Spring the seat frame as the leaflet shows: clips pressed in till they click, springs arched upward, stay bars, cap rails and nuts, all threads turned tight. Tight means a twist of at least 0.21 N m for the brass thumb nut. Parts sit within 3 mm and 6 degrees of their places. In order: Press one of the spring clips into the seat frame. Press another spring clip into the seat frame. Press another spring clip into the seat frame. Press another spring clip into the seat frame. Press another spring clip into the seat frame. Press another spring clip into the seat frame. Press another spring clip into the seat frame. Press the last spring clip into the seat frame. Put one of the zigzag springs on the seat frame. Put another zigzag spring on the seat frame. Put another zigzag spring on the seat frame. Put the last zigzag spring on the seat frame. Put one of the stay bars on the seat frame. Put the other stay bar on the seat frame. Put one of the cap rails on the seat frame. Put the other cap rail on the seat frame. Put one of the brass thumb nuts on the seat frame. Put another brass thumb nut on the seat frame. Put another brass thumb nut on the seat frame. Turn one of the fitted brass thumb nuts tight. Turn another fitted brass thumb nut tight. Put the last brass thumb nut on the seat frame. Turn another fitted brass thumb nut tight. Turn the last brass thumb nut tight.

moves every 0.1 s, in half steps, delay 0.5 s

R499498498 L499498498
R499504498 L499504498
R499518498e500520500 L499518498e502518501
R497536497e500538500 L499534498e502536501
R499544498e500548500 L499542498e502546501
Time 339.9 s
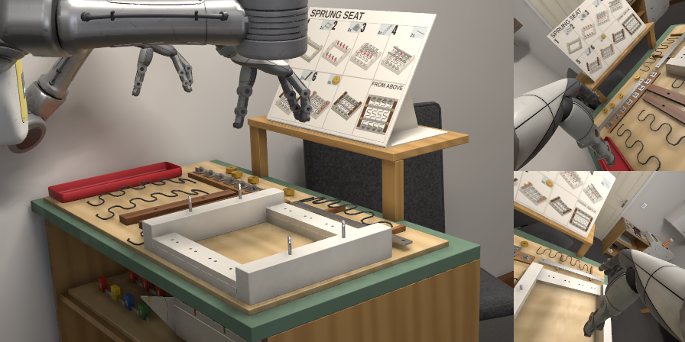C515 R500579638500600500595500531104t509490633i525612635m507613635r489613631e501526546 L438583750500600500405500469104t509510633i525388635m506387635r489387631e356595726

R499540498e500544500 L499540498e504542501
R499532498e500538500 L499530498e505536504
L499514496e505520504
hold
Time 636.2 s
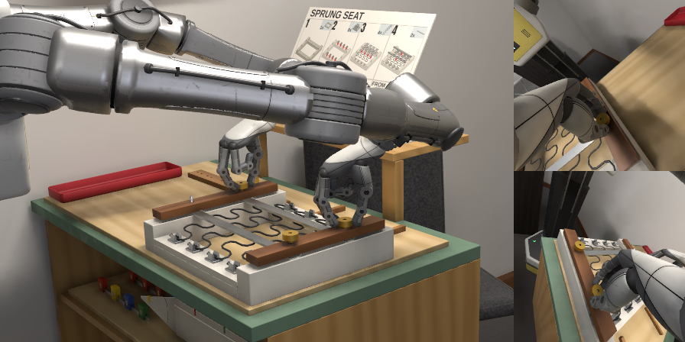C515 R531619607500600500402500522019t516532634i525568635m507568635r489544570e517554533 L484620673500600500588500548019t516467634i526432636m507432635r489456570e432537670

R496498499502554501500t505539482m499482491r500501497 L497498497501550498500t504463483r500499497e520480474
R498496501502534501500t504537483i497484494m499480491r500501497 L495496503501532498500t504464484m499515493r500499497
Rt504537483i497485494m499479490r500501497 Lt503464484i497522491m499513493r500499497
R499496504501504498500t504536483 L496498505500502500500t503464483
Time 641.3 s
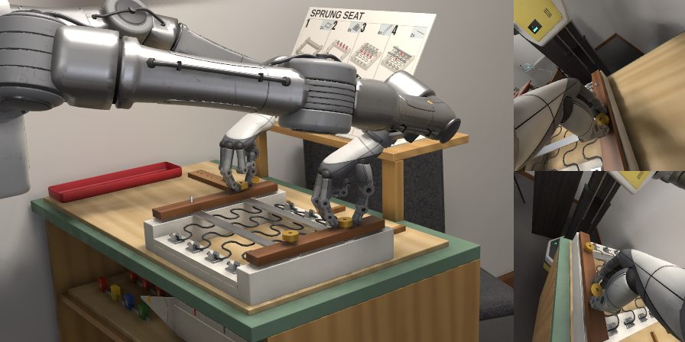C515 R531619608499600500400499495022t515531634i526571636m507569635r489544571e515553542 L484619673499600499570501571021t515469635i526431636m507431636r489456571e428538675

Rt502526490i498485495m500490495r500500497 Lt504464484i496521492m499517493r500500497
Rt503528490i498484495m500488495r500500497 Lt504462483i495521492m499518492r500500497
Rt503528489i497484495r500501497 Lt504462483r500499497
Rt503529489r500501497 Lt504462483r500499497
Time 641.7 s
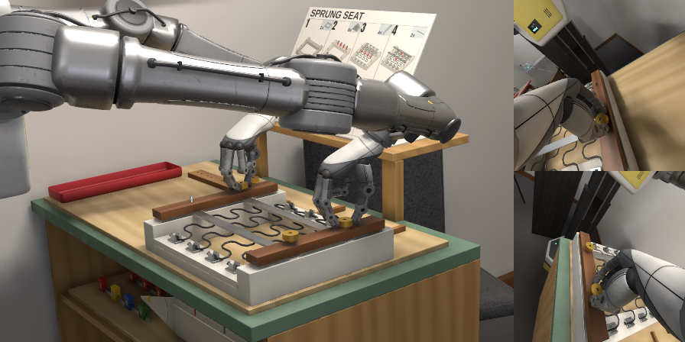C515 R531620608499600500400499495018t516534634i526570635m506566634r489544569e515553542 L484620673499600499570501571018t516467634i526433636m507432635r489456568e428539675

Rt503530488r500501497 Lt504462482i497522491r500499497
Rt503531487i497483494m500488494r500501497 L497498497t504462482r500499498
R495496496t503531487m500487494 L497498495t504462482
Rt503532487i497482494r500501498 Lt504463483i494520492r500498499
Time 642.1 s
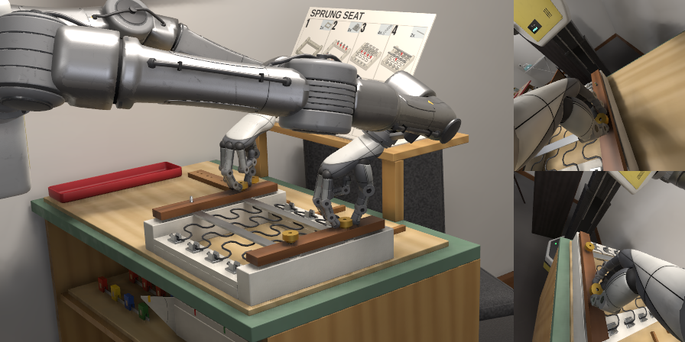C515 R531620608499600500400499495017t516534634i527569635m506566634r489544565e515553542 L484620673499600499571501571017t516467634i525434636m506433635r489456564e428538675

Rt503534485i497481493m499486493r500501499 L495496496501500498500t503466486i494518493m500516493
Rt504537483i496480492m499485493r500501499 Lt504463483i494520492m499517492
Rt504537483 Lt504463482
R497496497500508500500t504537483 L497496495500508500500t504462482
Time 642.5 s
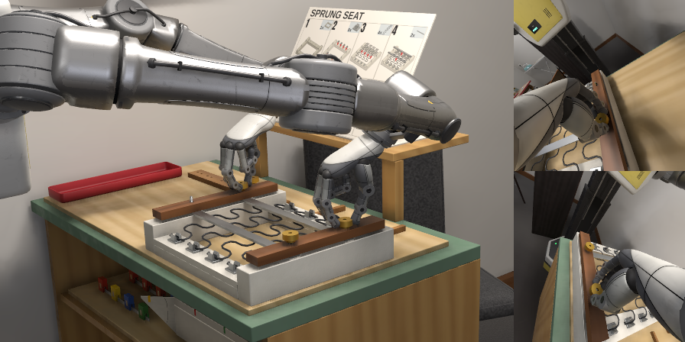C515 R531620608499600500400499495017t516534634i526569635m507566634r489545562e515553542 L484620673499600499570501571016t516466634i528435636m506433635r489455561e428538675

R497496497500524500500t504537483 L497496495500522500500t504463482i496521491m501517491
R497496497500534500500t504537483 L498496493500532500500t504463483
R497496495502538501500t504537483 L498496493500536500500t503463483
R495496495502532501500t504537483 L497496495500530500500t503463483i496522491
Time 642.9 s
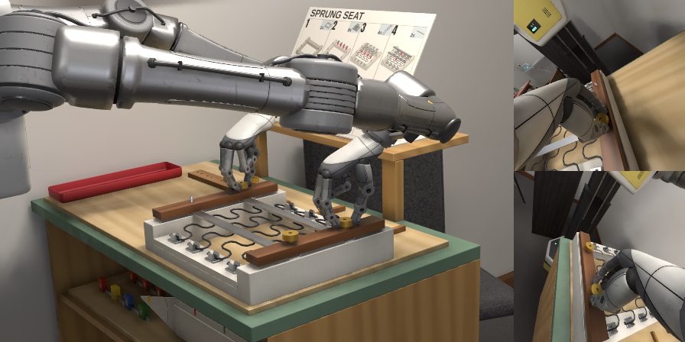C515 R531620608499600500400499495017t516534634i526569635m506566634r489546560e515553542 L484620673500600499571500571017t516466634i526434636m505433635r489453560e428538675

Rt503537483 L495496496502518501500t503463483m499516492
Rt503537483 Lt503463483
R495496496500502500500t503537483 L494496498501502498500t503463483
Rt503537483 Lt503463483
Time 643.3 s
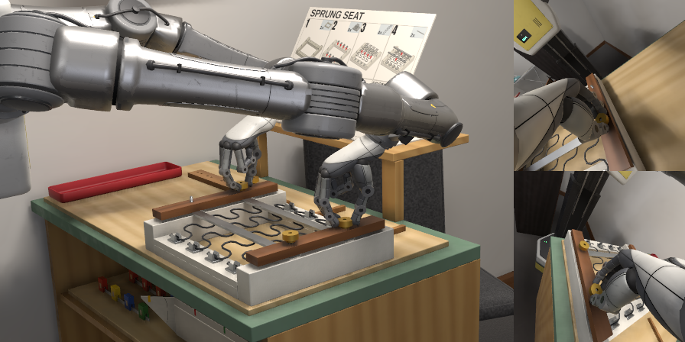C515 R531620608500600500401500516017t516534634i525569635m506565634r489546560e517554536 L484620673500600499583501555017t516466634i526433636m506433635r489453560e431538672

Rt503537483 Lt503463483
R495496495500510500500t503537483 L495496496500510500500t503463483
R495496495500524500500t503537483 L495496496500524500500t502463483
R495496495500536500500t503537483 L495496495500536500500t502463483i497524490
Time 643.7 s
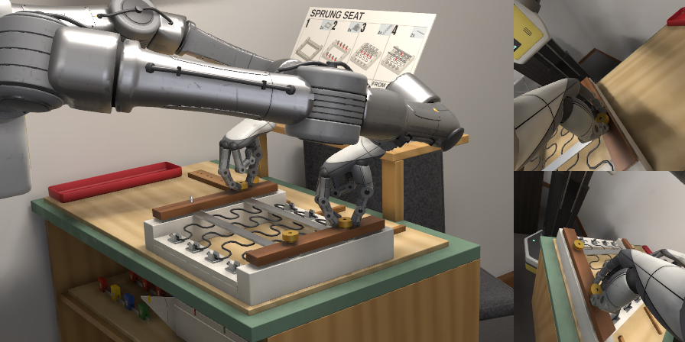C515 R531620608500600500403499522017t516534634i525568635m506565634r489546560e517554533 L484620673499600500587501550017t516466634i525433636m505434634r489453560e431537671

R495496495500540500500t503537483 L495496495500540500500t502463483
R495496495499532502500t503537483 L495496495500532500500t502463483
Rt503537483 L495496496500518500500t502463483
R495496496500506500500t503537483 Lt501463483
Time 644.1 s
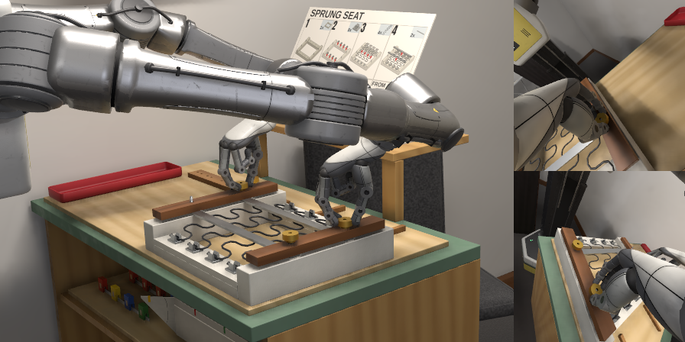C515 R531620608500600500404500530017t516534634i525568635m506565634r489546560e518554530 L484620673500600500590501543017t516466634i525432636m504434634r489453560e432537670

Rt503537483 Lt501463483m502515493
Rt503537483 Lt501463483
R495498496500510500500t503537483 L495496496501512498500t501463483
R495498496500526500500t502537483 L494496498501526498500t501463483
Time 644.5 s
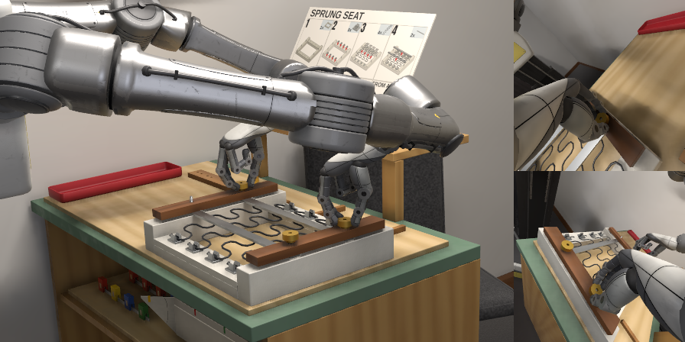C515 R531619608499600500412499548017t516534634i525568635m506566634r489546560e518555524 L484620673499600500597501525017t516466634i525432636m504434634r489453560e434535668

R495498495500538500500t502537483 L494496498500534500500t501463483
R495498495500542500500t502537483 L494496498500536500500t501463483
R495496495500534500500t502537483 L494496498500528500500t500463483m500515493
R495496496500520500500t502537483 Lt500463483i496526490m500513494
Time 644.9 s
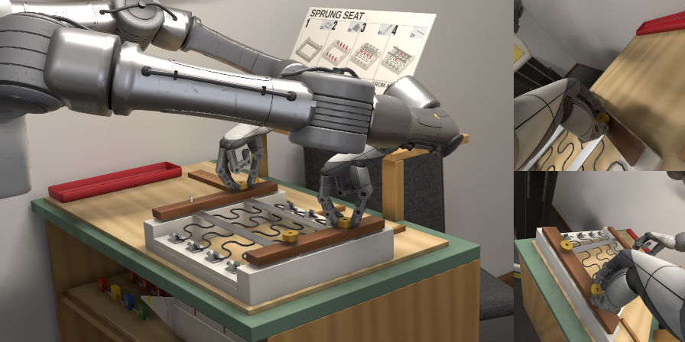C515 R531620608500600500413500550017t516534634i525568635m506566634r489546560e518555523 L484620673499600500598501522017t516466634i526432636m506434635r489453560e434534667

R494498498t502537483 Lt500463483m500511494
Rt502537483 Lt500463483
Rt502537483 L496496505501500498500t500463483i493525489m499510495
Rt502537483 Lt500464483i492525489m499510495
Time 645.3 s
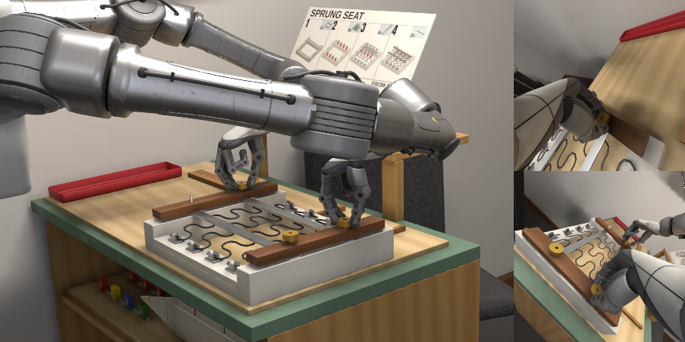C515 R531619608500600500428500570018t516534634i525568635m507567635r489546560e519554516 L484620672499600500600501500016t516466634i526432636m507436634r489453560e435531666

Rt502537483 L496496507t500464483
Rt500520493i499490497m500492497 Lt499481494i495513496m500504498
Rt500501500i500500501m500499500 Lt500499500i502501500m501500500
Rt500499500i500501500m500501500 Lt500501500i502500500m501499500
Li502500500m501499500
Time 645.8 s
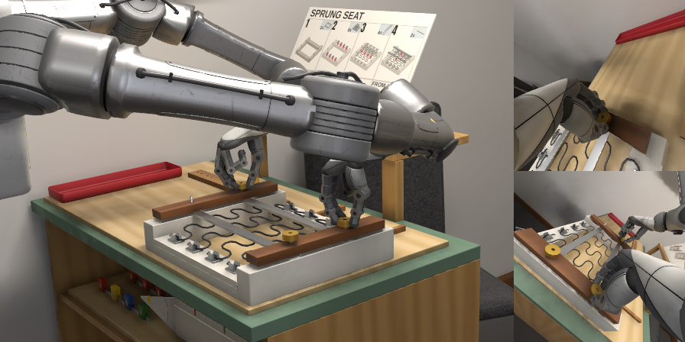C515 R531619608500600500430500572018t516534634i525568635m507567635r489546560e519554515 L484620672499600499600501499014t516465634i530433636m507437634r489453560e435531666

Rt500500499i499501499m500500499 Lt500500499i501500500m500499500
Ri500501500m500500499 Li500499500m500498500
Rt499496500i500505500m500504500r500500501 Lt499504500i500495499m500494500
Rt499494500i500507500m500507500r500498505 Lt499507500i498492498m501489500r500502505
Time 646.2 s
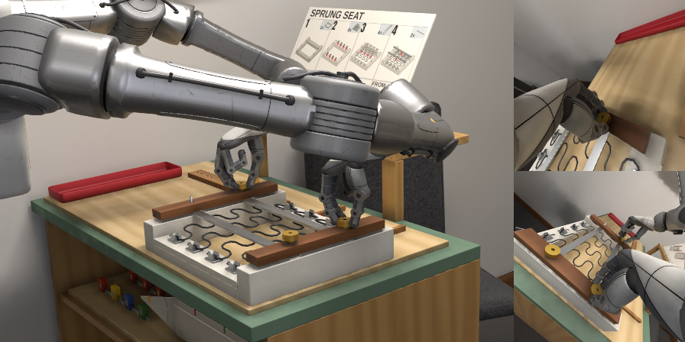C515 R531619608500600500430500572021t515532634i526569636m507568635r489546560e519554515 L484620672499600499600501498017t516467634i529431637m506436634r489453560e435531666

Rm500507500r500497507 Lt499508500i497494499m501488500
Rt500498500i500502500m500503500r500497507 Lt499504500i496497500m500493501r500501506
Ri500499500r500499506 Lt500500501m500499501r500501506
Lt500498500i499501500r500501505
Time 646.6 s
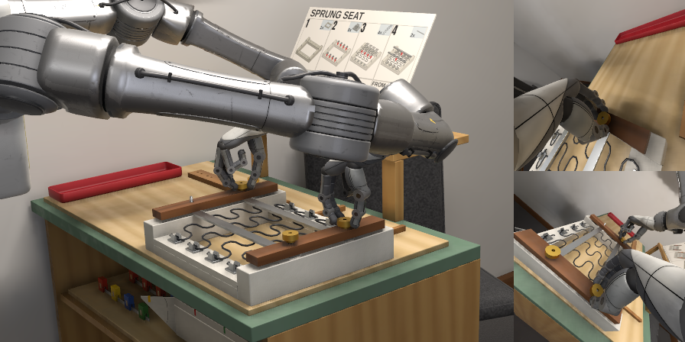C515 R531619607500600500431500572025t515530634i525571635m507570635r489547560e519554515 L484620672500600500600500499022t515469634i530430636m507433635r489453560e435531666

Lm500502500r500501504
Rr500500501 Lt500499500i500501500r500501502
hold
hold
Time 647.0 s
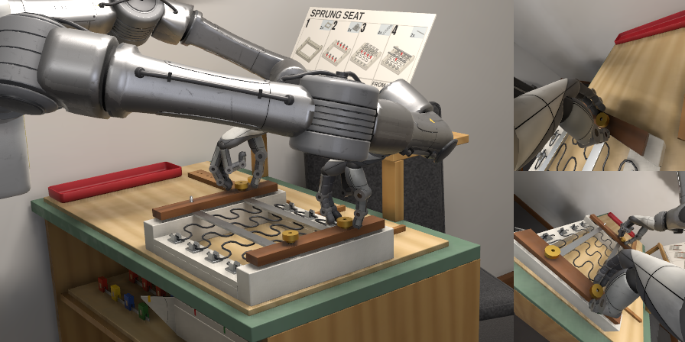C515 R531620607500600500431500572035t514525634i525576635m507576635r489543569e519554515 L484620673500600500600500499037t514476634i526424636m507423635r489455567e435531666

hold
hold
L496498501
hold
R498498501
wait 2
R496486499t500499500i500501500m500501500 L496488501t500501500i500499500m500499500
R496474499 L496476501
R496466499e502494507 L496468499e504482495
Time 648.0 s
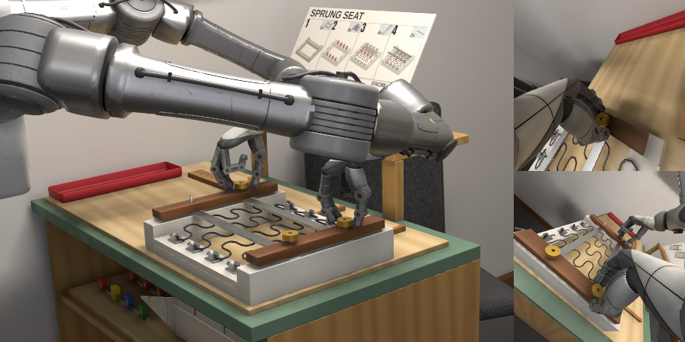C515 R531620608500600500431500572034t514525634i525575635m507576635r489543571e519555515 L484619673500600500600500499033t515474634i526425636m507424635r489457571e435531666

R496468501500492500500e504488516 L496468499500494500500
R498480499500456500500 L496478499500460500500
R498492501500418500500 L496492501500422500500
R496498505498398499500 L495502505500402500500
R496498505498394499500 L495502505498398499500
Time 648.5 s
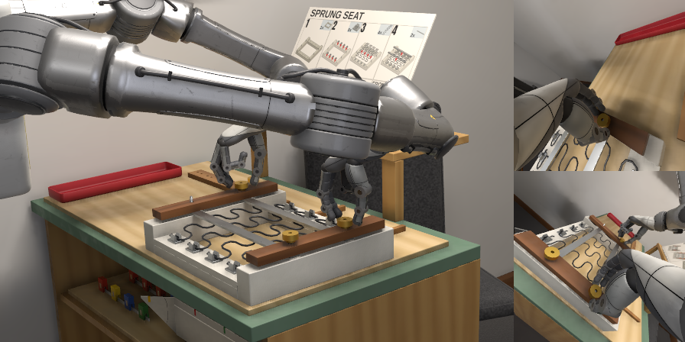C515 R531616608500600500431500572035t514525634i525576635m507576635r489543571e519553514 L484617673500600500600500499035t514475634i526424636m507424635r489457571e435527666

R496496501498392499500 L494500500498398499500
R494496498498392499500 L492498498498398499500e448506558
R494496498499392498500 L494498498501398498500
R494496498499392498500 L496496499501398498500
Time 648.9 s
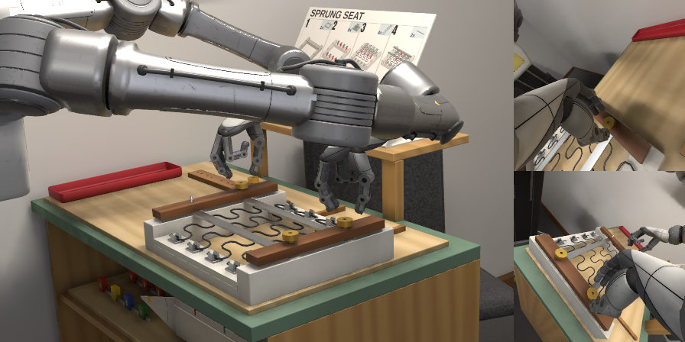C515 R531613607500600501408499540036t514525634i525576635m507577635r489543571e519551529 L484613672500600501594500535035t514475634i526424636m507423635r489457571e432531671

R496496499499392498500e478460564 L496498499499398498500
R496496499499392498500 L496498499499398498500
R499498498499392498500e489440539 L496498499499398498500
R497498495498400499500 L497496497499404498500e434468534
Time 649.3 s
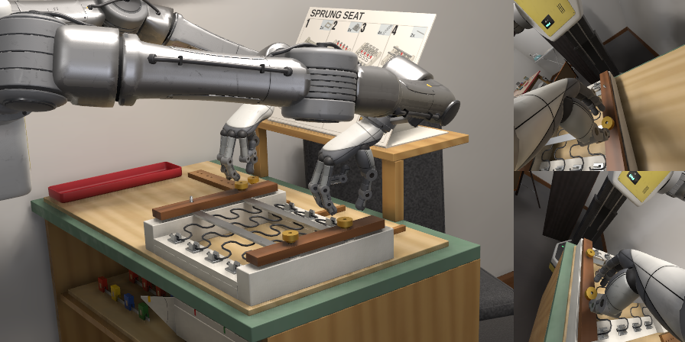C515 R531613608499600501406500465036t514525634i525576635m507577635r489543571e514547550 L484613673499600500546500589035t514475634i526424636m507423635r489457571e420531683

R499496496498436499500 L497496495499438498500e470466512
L499498496499476498500e504464493
L501500496e523470484
Le526472482
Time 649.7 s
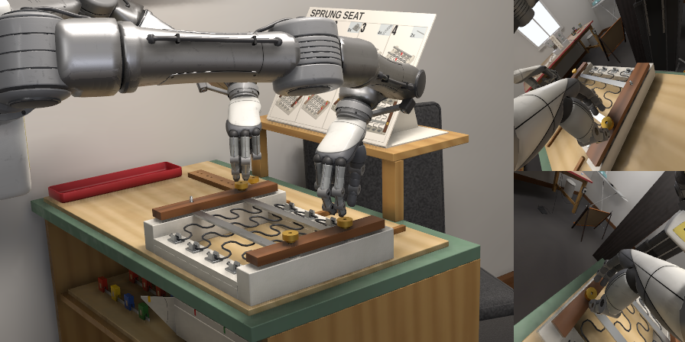C515 R531613608499600501459501409036t514525634i525576635m507577635r489543571e512536558 L484613673499600501474499597035t514475634i526424636m507423635r489457571e402525695

R497500497500484500500 L498498499500496500500t500502500i500498500m500498500e521478485
R495496496500444500500 L496496501500490500500e508490494
R497496497501410498500 L496496505501480498500m500499500
R496496499501396498500 L499498512501470498500
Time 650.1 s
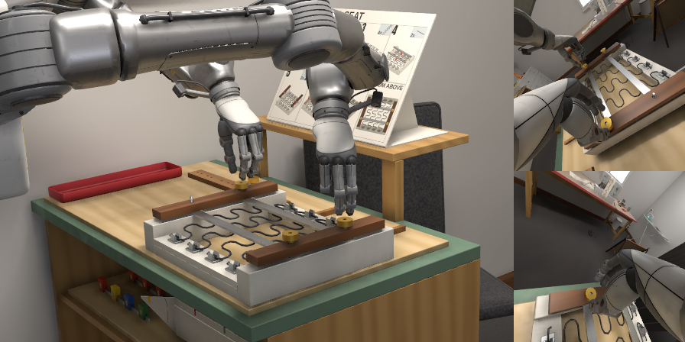C515 R531613608500600500496500400036t514525634i525576635m507577635r489543571e511531558 L484613673500600500441500581035t514475634i526424636m507423635r489457571e399516695

R499498498500394500500 L500500523501464498500
R501498498500394500500 L500502531500462500500
R501498498500394500500 L501506540502462501500
R499496498500394500500 L503508549502462499500
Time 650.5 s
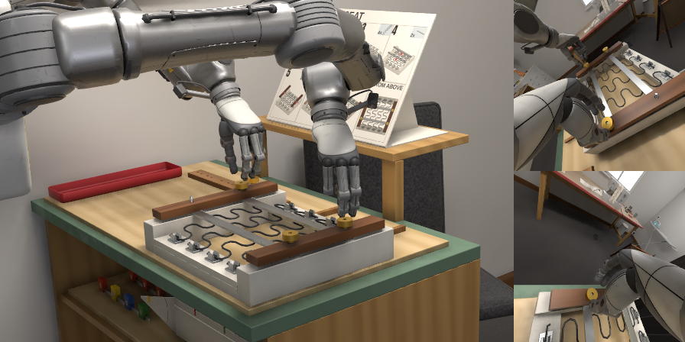C515 R531613608499600500522500402036t514525634i525576635m507577635r489543571e512526556 L484613674500600499437500578038t514476634i526422636m507422635r489457571e399512694

R497496497502396501500 L502510559501462498500
R497498497502396501500e513472425 L501514569501462498500
R499498498502394501500 L503518580501462498500
R501498498502394501500 L502520588502462499500
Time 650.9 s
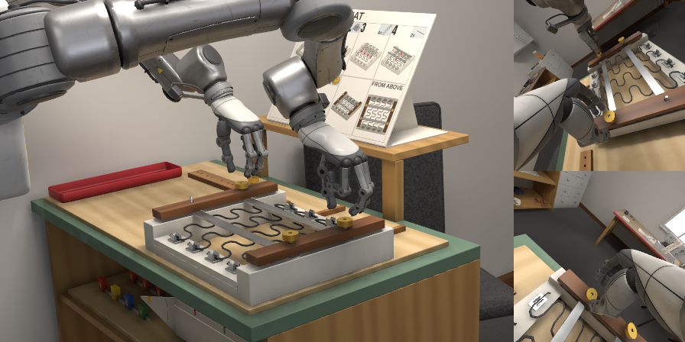C515 R531613608500600500584500446036t514525634i525576635m507577635r489543571e515516547 L484614679500600499419501559039t514477634i526422636m507422635r489457571e395512696

R501498496502400501500 L503518586502464499500
R499498496501414502500e500486456 L502514565502468499500
R499500496501424502500 L502510546501472498500
R502498499504440501500e490470512 L501510542501472498500
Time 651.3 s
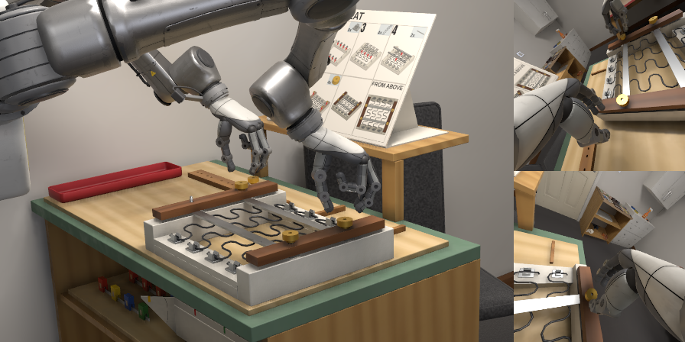C515 R530613608500600499598500521036t514525634i525576635m507577635r489543571e517509532 L485617693501600499406501534039t514477634i526422636m507422635r489457571e392515699

R504496499504470501500 L502510551502468499500
R504494501504492501500 L501514563502464501500
L501518577502462501500
L503520586502462499500
